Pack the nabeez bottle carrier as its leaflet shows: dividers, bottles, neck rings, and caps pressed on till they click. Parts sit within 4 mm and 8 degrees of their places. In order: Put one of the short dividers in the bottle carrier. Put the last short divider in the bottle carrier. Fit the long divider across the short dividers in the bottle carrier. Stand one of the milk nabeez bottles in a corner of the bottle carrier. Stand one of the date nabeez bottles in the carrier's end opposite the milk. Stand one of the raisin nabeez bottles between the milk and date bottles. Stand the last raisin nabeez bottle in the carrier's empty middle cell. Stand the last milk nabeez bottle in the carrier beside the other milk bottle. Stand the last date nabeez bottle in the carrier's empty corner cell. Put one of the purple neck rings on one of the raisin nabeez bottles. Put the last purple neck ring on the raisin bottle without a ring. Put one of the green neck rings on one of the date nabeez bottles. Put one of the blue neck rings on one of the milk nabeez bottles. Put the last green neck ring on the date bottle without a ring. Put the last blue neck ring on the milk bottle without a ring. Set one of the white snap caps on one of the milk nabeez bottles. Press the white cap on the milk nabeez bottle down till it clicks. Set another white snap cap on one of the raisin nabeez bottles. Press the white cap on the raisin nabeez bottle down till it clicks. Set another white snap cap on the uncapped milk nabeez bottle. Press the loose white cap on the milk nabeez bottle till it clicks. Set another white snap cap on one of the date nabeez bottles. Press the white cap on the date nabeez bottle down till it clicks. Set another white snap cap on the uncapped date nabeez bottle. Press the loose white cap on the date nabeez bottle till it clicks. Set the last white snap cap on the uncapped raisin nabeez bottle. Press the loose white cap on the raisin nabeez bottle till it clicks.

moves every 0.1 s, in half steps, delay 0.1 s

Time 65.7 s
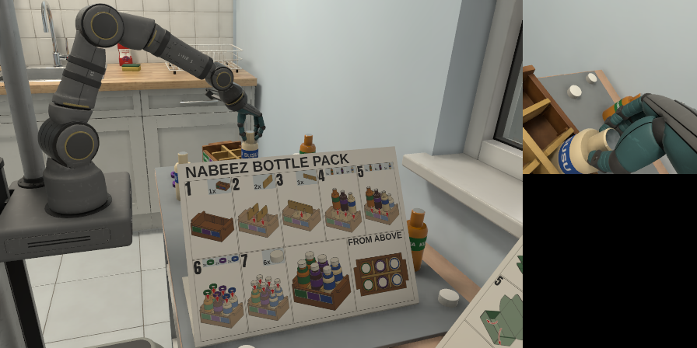C523 R495598547501600500583499556022t514521605i519555606m504555605e413519493

Rt500494500i500507500m500507500
Rt499491500i499512499m500511500
R502500499t499493500i499509500
hold
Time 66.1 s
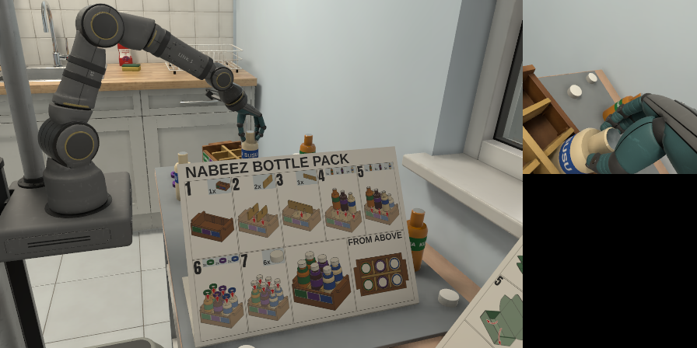C523 R495598547501600500583499556032t514516605i519561606m504561605e413519493

hold
hold
R500494500
R502474499
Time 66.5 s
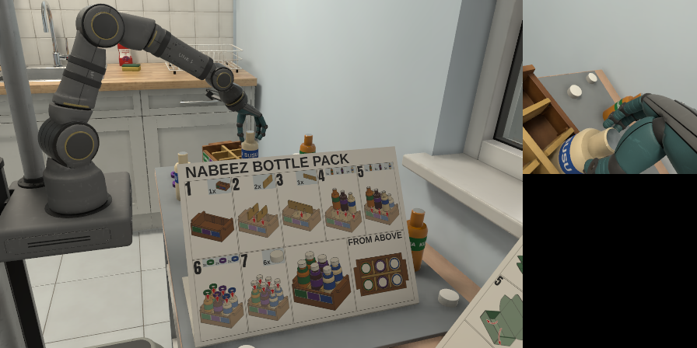C523 R495598547501600500583499556042t513512604i518567606m503566605e413519493

R509446501502502499500
R537418509508512504500e499502509
R570404519513524508500
R609424531521538512500
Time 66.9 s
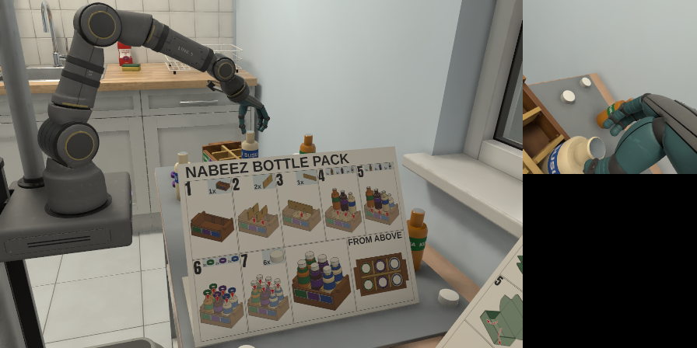C523 R498590547501600502585498553042t513512604i518567606m503566605e412519492

R638458542526550515500
R657494547532556513500
R663518547535558511500
R656540545534556508500
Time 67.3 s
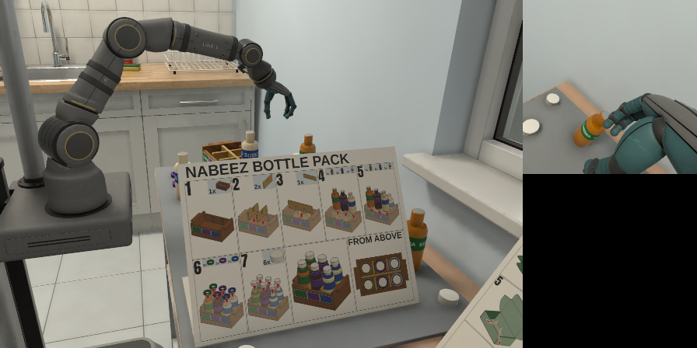C523 R518583554495599516596500530042t513512604i518567606m503566605e423527502

R637560539533550504500
R598570529524536503500
R558568516515522499500
R525548506508510499500
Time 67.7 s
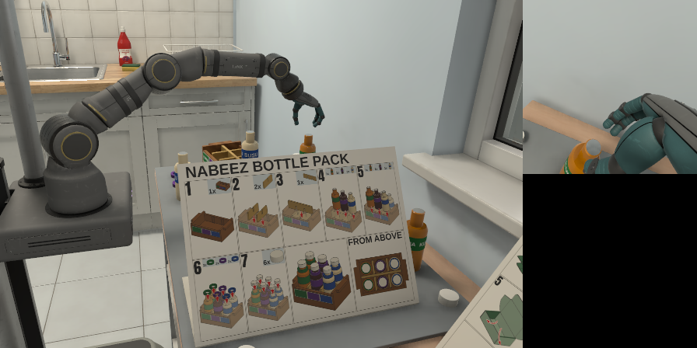C523 R539591561498595532600500505042t513512604i518567606m503566605e441547509

hold
hold
hold
hold
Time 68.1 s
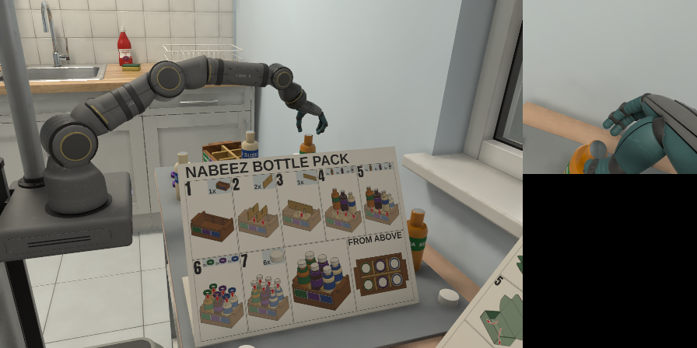C523 R540596562499594534600500502042t513512604i518567606m503566605e443552510

R502518499t500503500i500497500m500497500
R502534499t500506500i500494500m500495500
R501548497m500495500
R499546498t500505500i500493500m500495500
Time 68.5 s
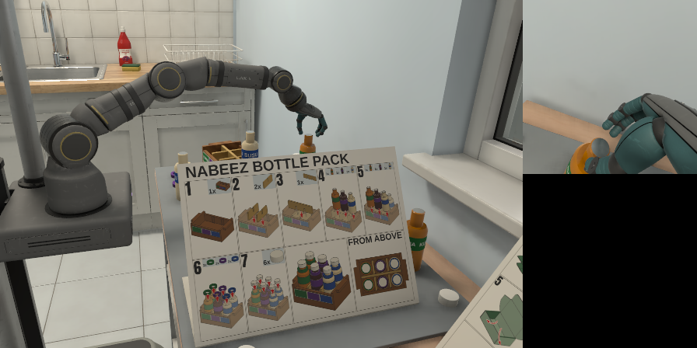C523 R541599562499594534600500502036t513515605i518563606m504563605e443552510

R499532498t500504500i500493500m500495500
Rt500504500i500493500m500495500
Rt500504500i500493500m500495500
Rt500504500i500493500m500495500
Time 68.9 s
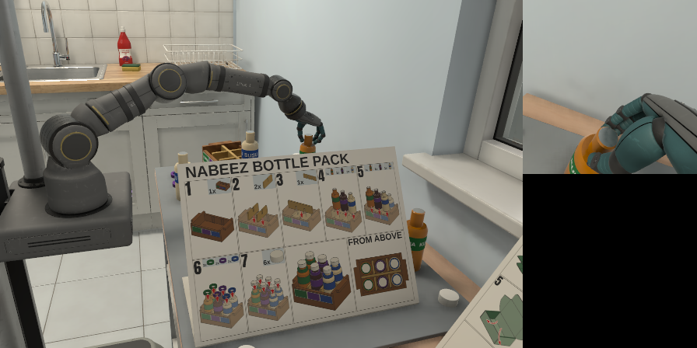C523 R541604562499594534600500502024t513519605i518555606m504558605e443553510

Rt499500500i500498499m500495500
Rm500495500
Rt500502500i500497499m500499500
Rt501510498i499491498m500499499
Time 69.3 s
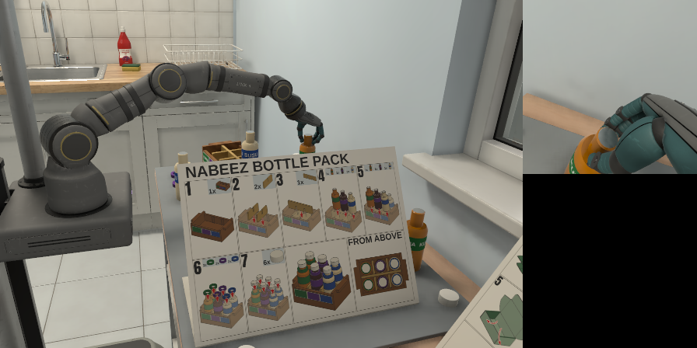C523 R541604562499594534600500502022t513519605i518554605m504553606e443553510

Rt501517496i499488497m500498498
Rm500496498
Rt501516496i499488497
Ri499488496
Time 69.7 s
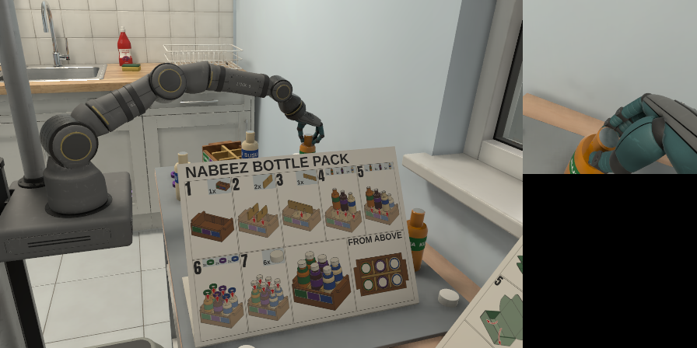C523 R541604562499594534600500502019t512521605i518552606m503553605e443553510

R501496497t502516496i499487496
R499488498
R489466499500498500500t502517495
R472442505500494500500
R430422513500486500500t503519494i499486495m500495498
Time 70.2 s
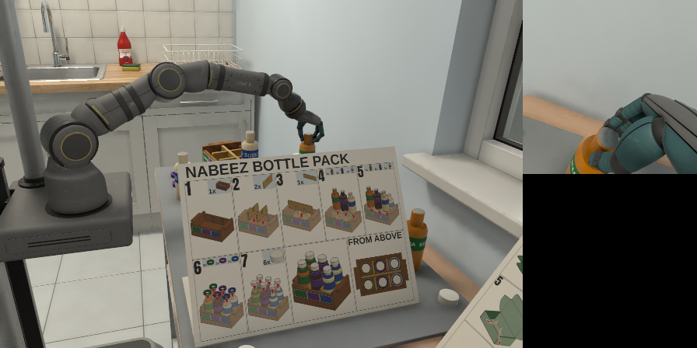C523 R540602562499594534600500502019t512521605i518552606m503553605e443553510

R389416522500476500500t503521494i499485494
R353418528500468500500t503520494
R336424531500464500500
R327428532500462500500
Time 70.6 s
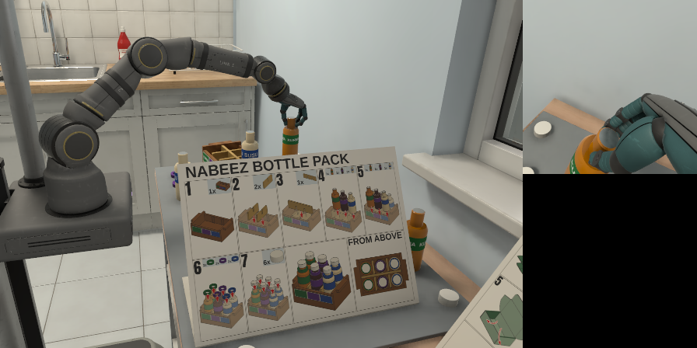C523 R524590565496594534599499514019t512521605i517552606m503553605e433538508

R325432533498462501500
R328438534499462503500
R336450531499464503500
R371478524501472502500
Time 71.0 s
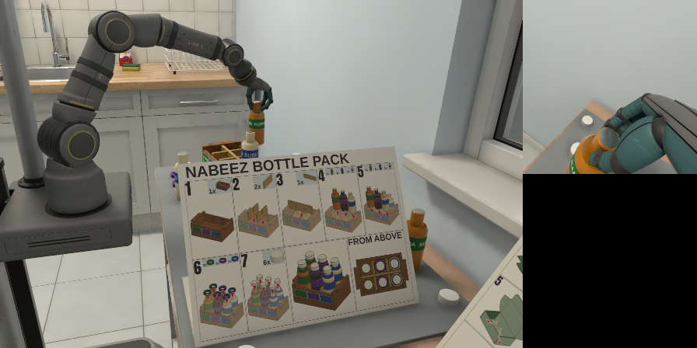C523 R497580571489594532594499534019t512521605i517552606m503553605e417523501

R413506516501480502500
R456518508
hold
hold
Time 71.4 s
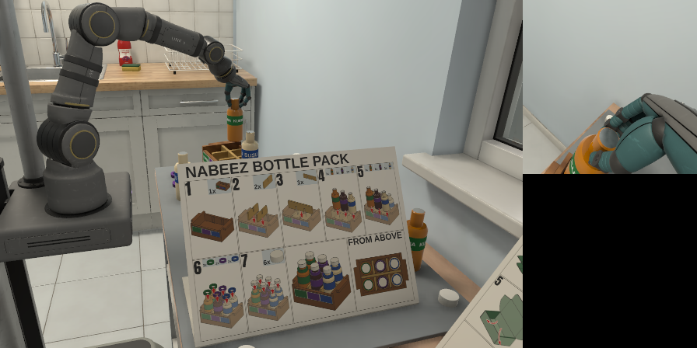C523 R483580574485594531590500544019t512521605i517552606m503553605e410519495

R499500498
hold
hold
R502504499
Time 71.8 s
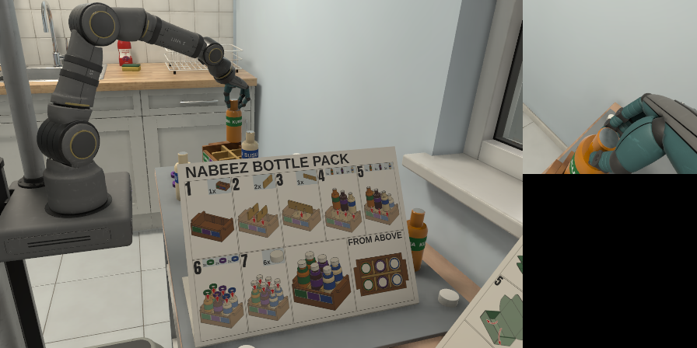C523 R482581574485594531590500544019t512521605i517552606m503553605e410519495

R502512499
R502524499
R502536499499500498500
R501550497
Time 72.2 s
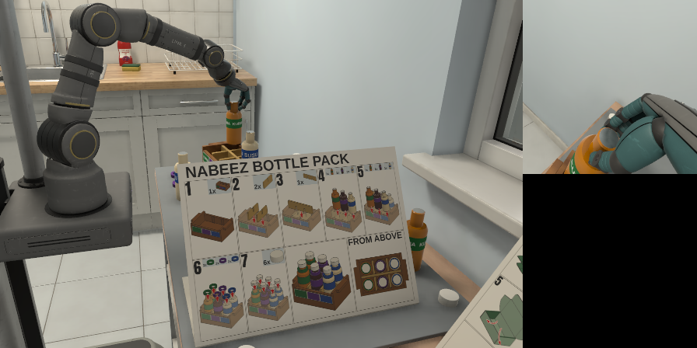C523 R482583574485594531590500544019t512521605i517552606m503553605e410519495

R501560497
R499564498
R499560498
R501548497
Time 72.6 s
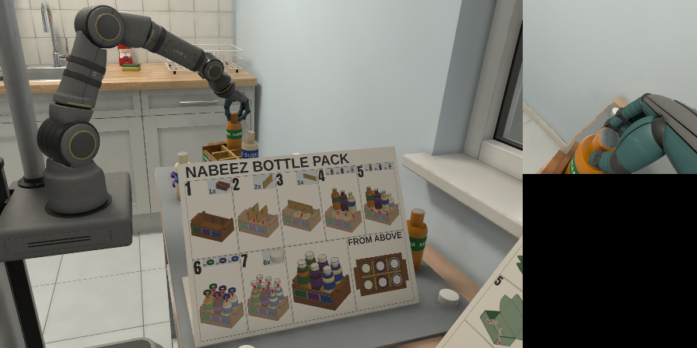C523 R482592574486594531590499544019t512521605i517552606m503553605e412520497

R501536497
hold
hold
hold
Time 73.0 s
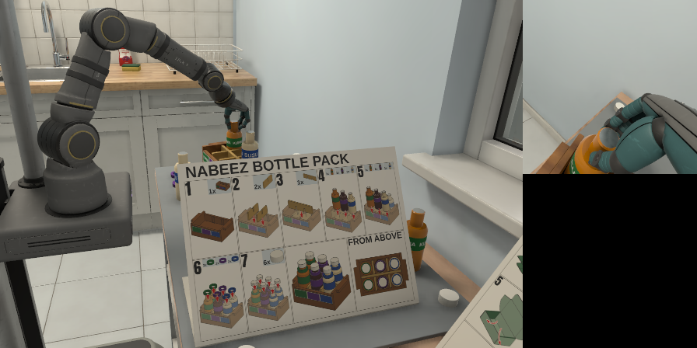C523 R482598574486594531590499544019t512521605i517552606m503553605e414521499

hold
R499502498t501511498i500492498m500497500
Rt499500500i500499500m500500501
Rt500499500i500501500m500501500
Rt500498500i500501500m500502500
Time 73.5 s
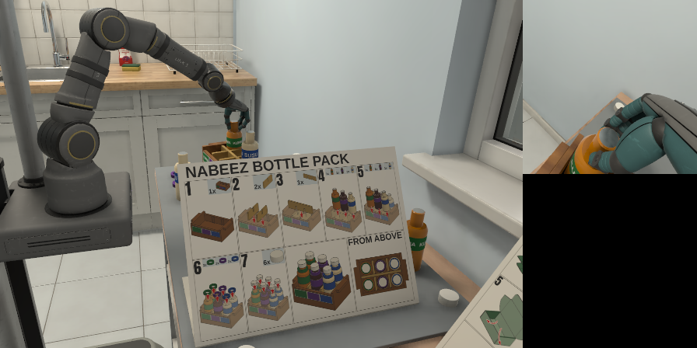C523 R482598574486594531590499544020t512520605i518553606m503553606e414521499

Ri500502499m500503499
Rt500497500i500503500m500503500
Rt500493500i499512499m500508500
Rt501492500i499516499m500510500
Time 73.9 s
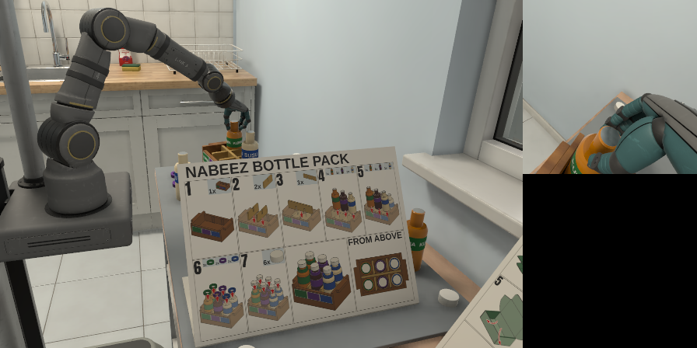C523 R482598574486594531590499544026t512518605i518556606m503557605e414521499

R502498499t501495500i500510499
Rm501505500
Ri501499500
hold
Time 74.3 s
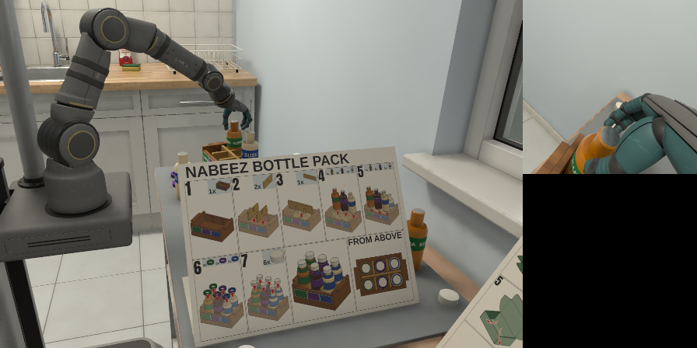C523 R482598574486594531590499544042t513512605i518568605m503566605e414521499

R501486497i500499500
R503464495
R516438478498502501500
R535420448496502499500
R560428415491504497500
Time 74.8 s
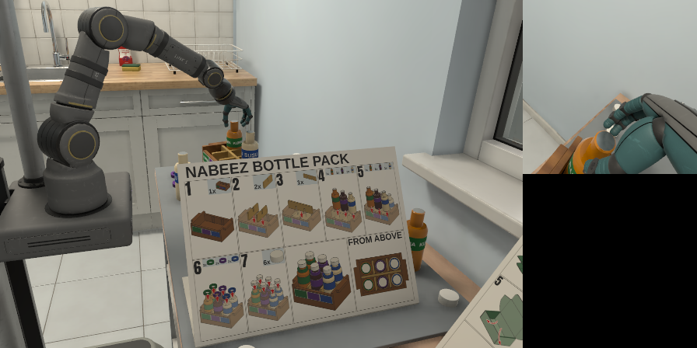C523 R483594574486594531590499544042t513512605i518567605m504566605e413520498

R579450387490506495500
R590478371487506494500
R596496363487508494500e520502483
R597504360485508494500
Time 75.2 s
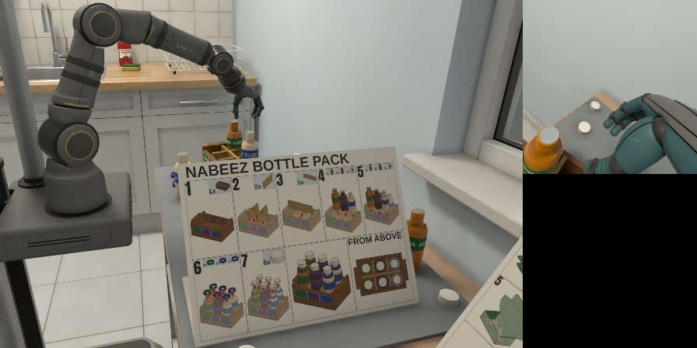C523 R493585559488596526591500541042t513512605i518567605m504566605e413519492

R597506360485508494500
R596508358486508496500
R596508358488508496500
R596510358487508494500
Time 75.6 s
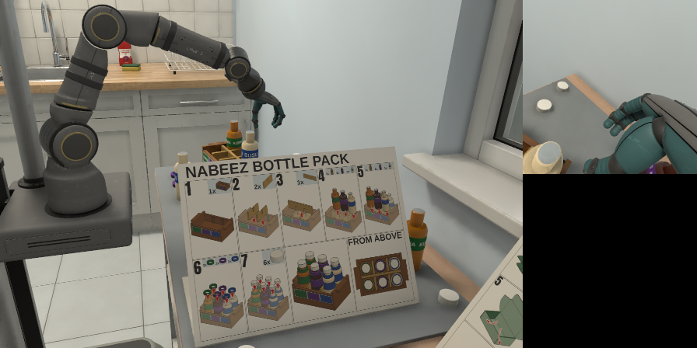C523 R508586537492598519593500538042t513512605i518567605m504566605e417520490

R597508360485508494500
R595508361485508494500
R595508361485508494500
R595508361485506494500
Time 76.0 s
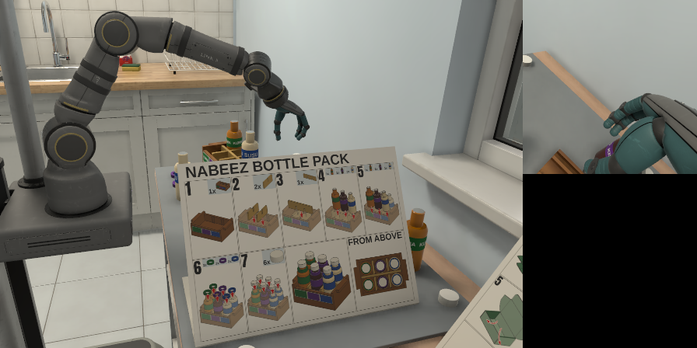C523 R523588515495599512594500534042t513512605i518567605m504566605e426523488

R597508360485506494500
R596514363486506496500
R591522369488508496500
R575532391490506495500
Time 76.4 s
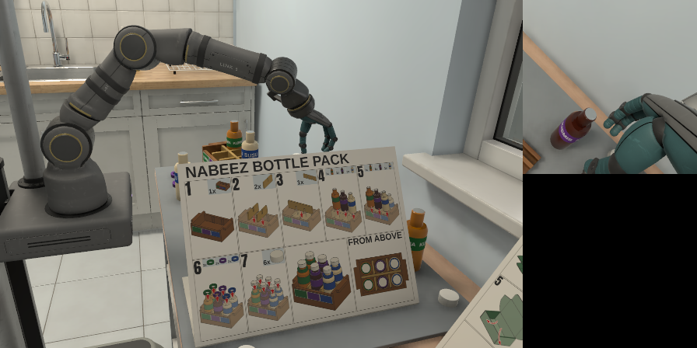C523 R538589493498600505595501531042t513512605i518567605m504566605e438531484

R551540424492504496500
R528536457
R513524481497502499500
hold
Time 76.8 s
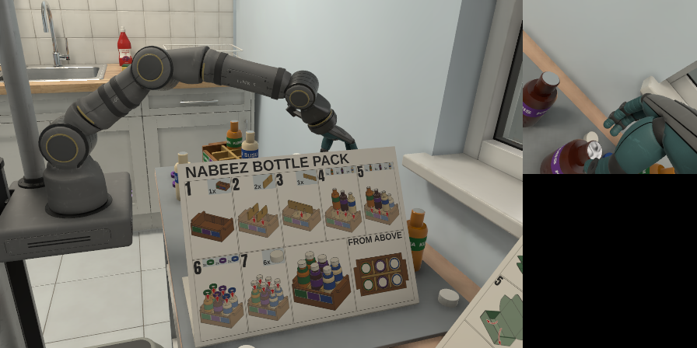C523 R548594478499600500596500528042t513512605i518567605m504566605e446540479

hold
R500500500
hold
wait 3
R500498500
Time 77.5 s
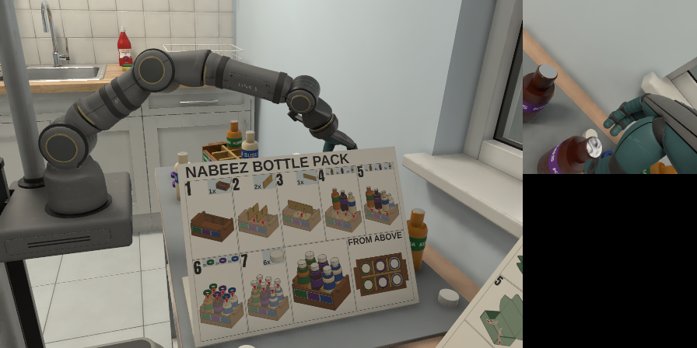C523 R548596477500600500596500528042t513512605i518567605m504566605e447541479

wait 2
R500518500t500505500i500495500m500495500
R500536500
R500550500t500505500i500495500m500495500
R500548500t500505500i500495500m500495500
R500532500t500505500i500496500m500495500
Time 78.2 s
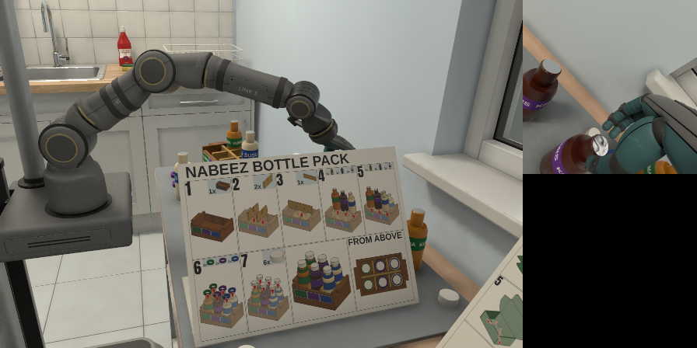C523 R548600478500600500596500528034t513516605i518562605m504562605e447541479

R500518500t500505500i500496500m500495500
Rt500505500i500496500m500495500
Rt500501500i500496500m500495500
Ri500496500m500495500
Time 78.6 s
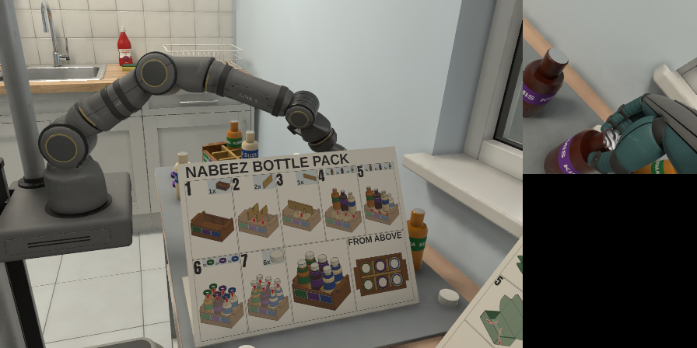C523 R548604478500600500596500527024t513520605i518558605m504556605e448542479

Ri500495500m499500500
Ri500495500
Rt500507498i500498499m500498499
Rt500514497i500495498m500495499
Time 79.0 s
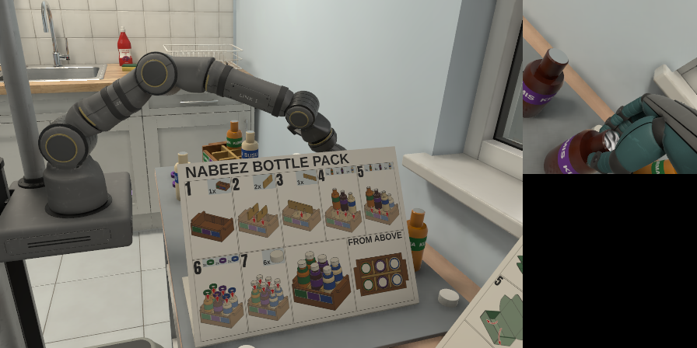C523 R548604478500600500596500528022t513519605i518554606m503554606e448542479

hold
Rt501511498
Rt501512497i499493498m501495498
R500496500t501514496i499492497
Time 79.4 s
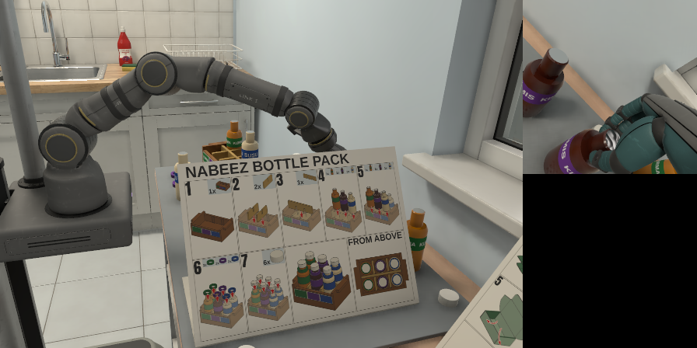C523 R548604478500600500596500527019t513522605i518554605m503553606e448542479

R498490501
R494472508500498500500
R485450520500494500500t501515496i500491497m500494497
R465430547500486500500t502516495i500490497m500493497e465458522
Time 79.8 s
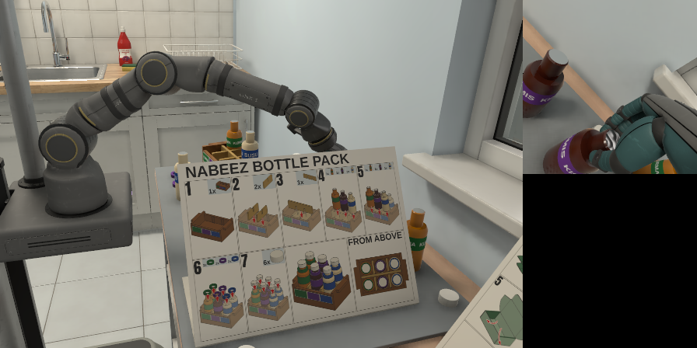C523 R548603478500600500596500528019t513522605i518554605m504553606e448542479

R444418578500478500500t502518495i499489497
R425414603500470500500t502519494i499488496m500493497
R416412614502466499500
R411414618500464500500
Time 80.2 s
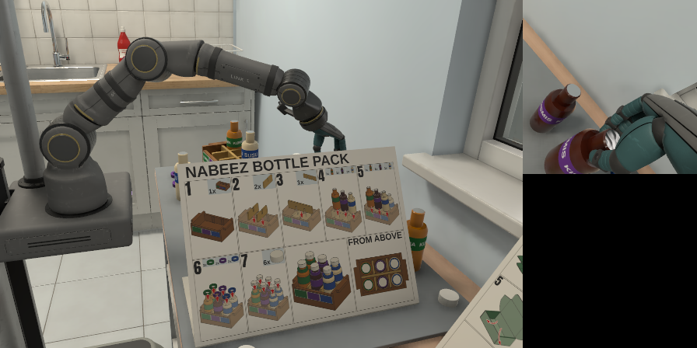C523 R541592488500600500593500537019t513522605i518554605m503553605e441534482

R409416621501464502500
R409416621501464502500
R409416621501466502500
R411416620500466500500
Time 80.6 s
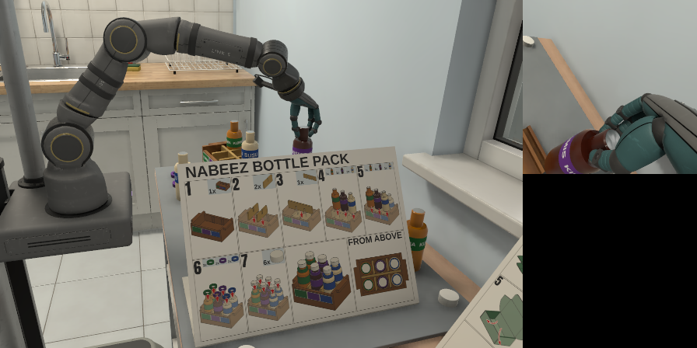C523 R528579506500600500584500554018t513522604i518554605m503553605e429525485

R411416620500466500500
R410420623501464502500
R410424623501464502500
R409434625501462502500
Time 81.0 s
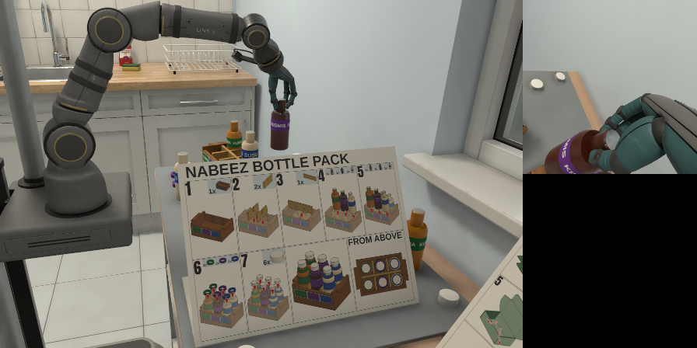C523 R514566526500600500573500569018t513522604i518554605m503553605e421521487

R410448623500464500500
R418470609500466500500
R430490595502472499500
R439522582500476500500
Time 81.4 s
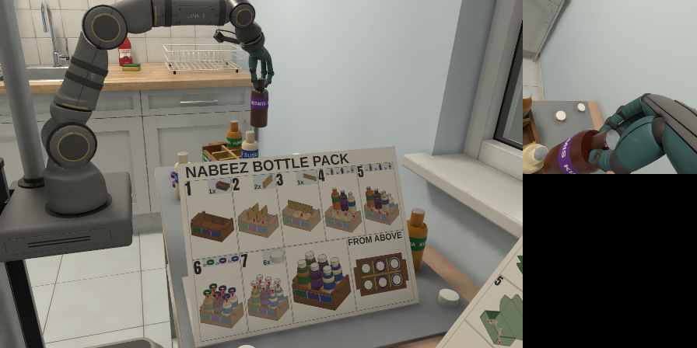C523 R500558545500600499558500581018t513522604i518554605m503553605e417519489

R443554576501478502500
R455590561501482502500
R468614542501486502500
R482610523
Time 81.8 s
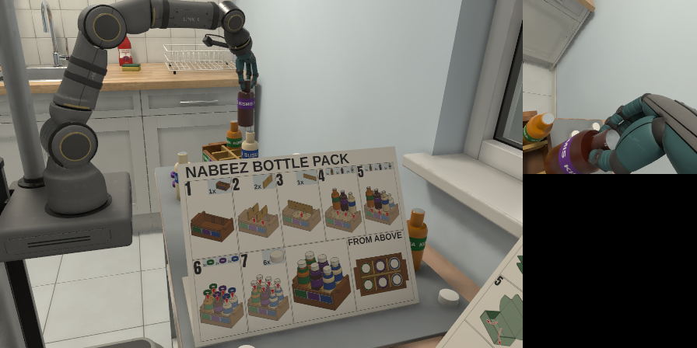C523 R491564558500600499547500588018t513522604i518554605m503553605e415519491

R492588509
R498554501
hold
hold
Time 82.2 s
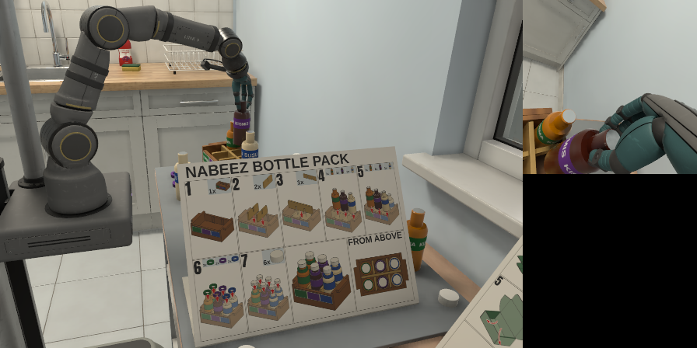C523 R488579561500600500544501590018t513522604i518554605m503553605e416520492

hold
hold
hold
hold
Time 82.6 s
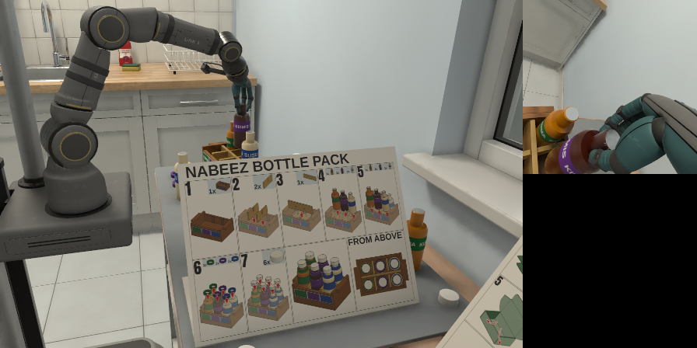C523 R488581561500600500544501590018t513522604i518554605m503553605e416520492

hold
R501496497
hold
hold
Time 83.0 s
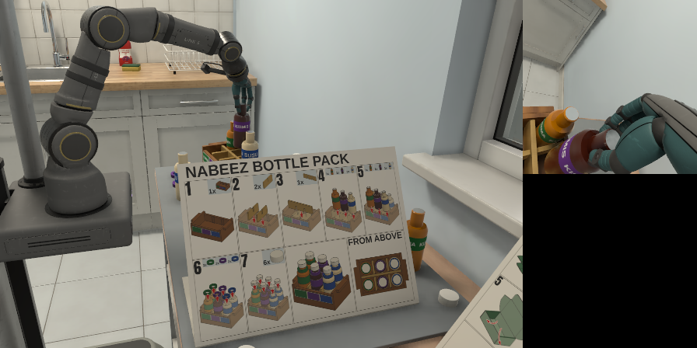C523 R488580561500600500544501590018t513522604i518554605m503553605e416520492

R501504497501500497500m501492496
R501512496
R499524496501500497500
R499534498501500497500
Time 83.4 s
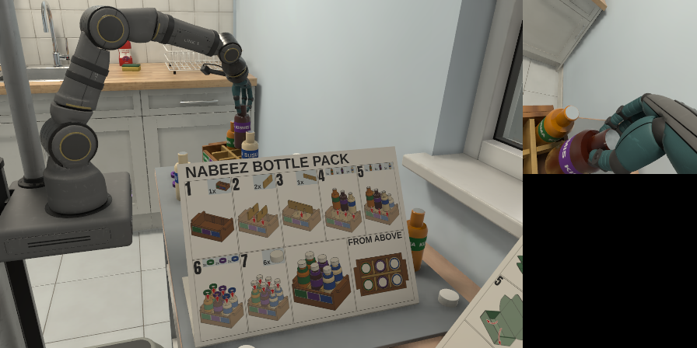C523 R488581561501600500544500590018t514522604i518554605m503553605e416520492

R499550498
R501560497
R501564497
R501560497
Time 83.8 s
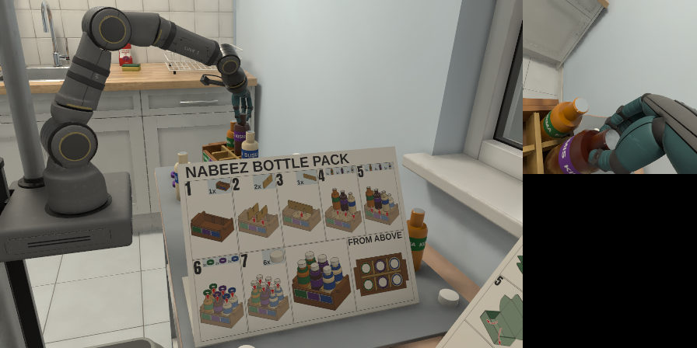C523 R488589560501600500544499590018t514522604i518554605m503553605e417520492

R499548498
R499536498
R501520497
hold
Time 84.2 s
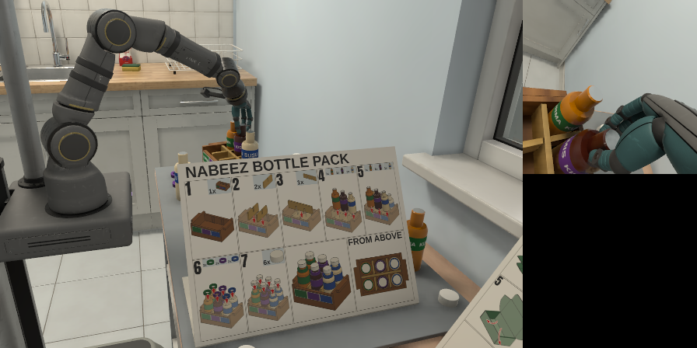C523 R488597560502600500544499590018t514522604i518554605m503553605e419521493

hold
hold
R500500500t500514496i499491497m501494498
Rt500505499i500497499m500498499
Rt500499500i500501500m500501500
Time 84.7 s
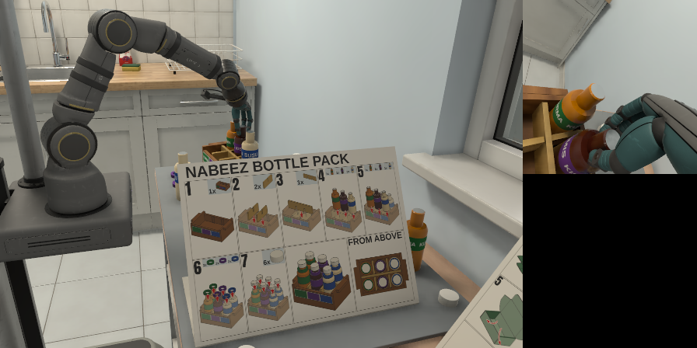C523 R488598560502600500544499590019t513522604i518554605m503553605e420522493

Rt500499500i500501500m500501500
Rt500498500i500502500m500502500
Rt500498500i500502500m500502500
Rt500495500i500506500m500507500
Rt500492500i500510500m500513500
Rm500513500
